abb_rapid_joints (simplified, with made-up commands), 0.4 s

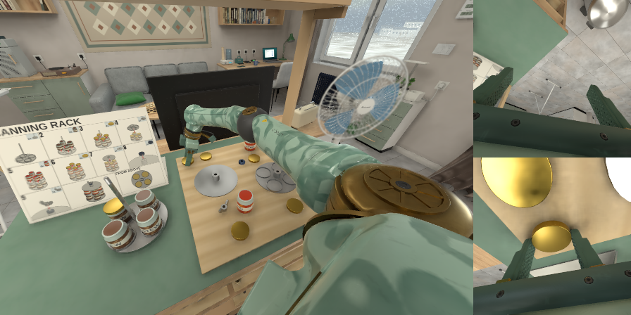R joints 96 35 -104 36 141 -77 -40, 684 -370 24, 19 28 -94, -82 57 0, 54. L joints 90 64 -36 127 153 -153 120, 443 315 309, 43 -1 -90, -1 100 -1, 110. Torso joints 244. Base. Head -52 39. Camera 160 -67 489, 48 -61 -63, -78 -62 0
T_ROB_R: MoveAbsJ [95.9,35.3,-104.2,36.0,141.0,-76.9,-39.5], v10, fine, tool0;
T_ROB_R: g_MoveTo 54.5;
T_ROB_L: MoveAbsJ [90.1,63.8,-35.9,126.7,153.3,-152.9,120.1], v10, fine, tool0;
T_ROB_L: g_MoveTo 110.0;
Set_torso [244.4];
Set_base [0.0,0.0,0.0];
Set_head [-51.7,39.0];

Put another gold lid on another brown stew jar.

T_ROB_R: MoveAbsJ [98.0,36.8,-104.3,39.5,140.3,-77.9,-36.8], v40, fine, tool0;
T_ROB_R: g_MoveTo 42.4;
T_ROB_L: MoveAbsJ [90.1,63.9,-35.9,126.8,153.3,-152.9,120.0], v10, fine, tool0;
Set_base [0.1,0.0,0.0];
